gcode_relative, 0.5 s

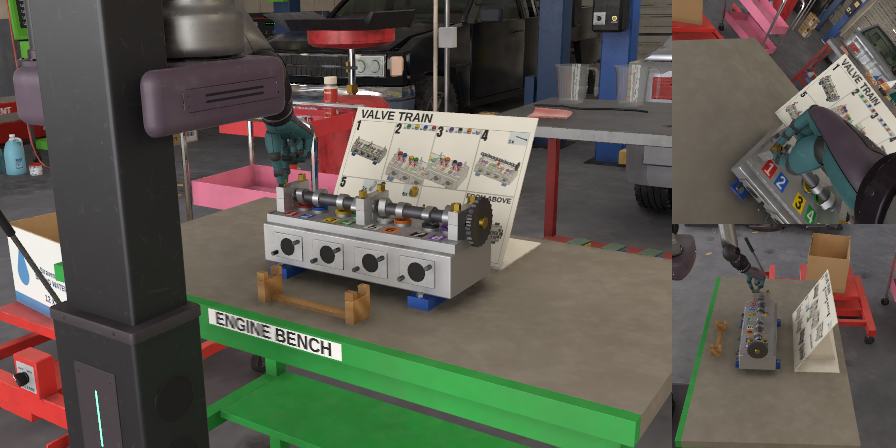R 409 145 175, 0 0 -100, 95 33 0, 3, tips 15 32 124, 17 56 125, 6 45 63, -10 43 56, -22 42 51. Base. Camera -734 -825 499, 77 57 -27, 59 -81 -3

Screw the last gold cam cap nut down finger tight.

G91 G1 X-1.8 Y-1.3 Z-0.5 A-0.3 B-0.3 C-53.8 S0.0
M100 (index) -1.0 1.2 0.6
